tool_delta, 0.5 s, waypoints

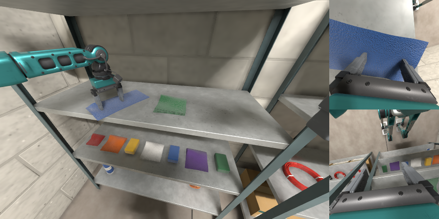R 242 89 85, 0 100 0, -98 0 21, 94. L -253 269 451, -1 100 1, -66 0 -76, 93. Camera 1234, 0 57 82, 100 0 0

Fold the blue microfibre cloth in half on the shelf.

R500500500 L513514499499501430501
